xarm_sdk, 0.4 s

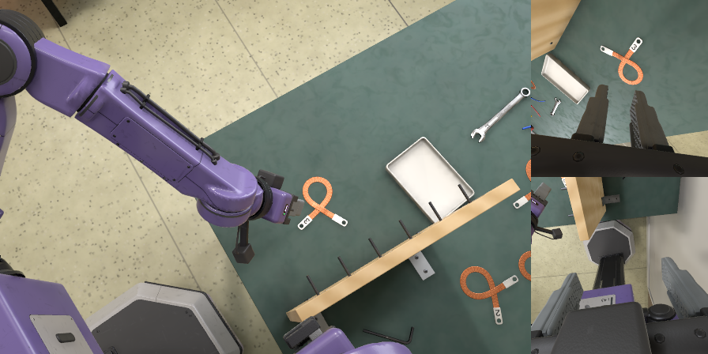R 392 -162 550, 0 0 -100, 0 -100 0, 94. L 515 62 171, 44 -16 -89, -44 82 -36, 28. Camera 377 -80 1094, 14 21 -97, 82 -58 -1
right.set_servo_cartesian([392.1, -162.0, 550.0, 180.0, -0.1, 0.0])
right.set_gripper_position(850)
left.set_servo_cartesian([515.4, 61.9, 170.8, -157.7, 16.9, -145.1])
left.set_gripper_position(252)

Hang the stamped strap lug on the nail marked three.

right.set_servo_cartesian([391.9, -161.7, 550.2, 180.0, 0.0, 0.0])
left.set_servo_cartesian([528.8, 34.2, 84.8, -179.1, 20.0, -170.4])
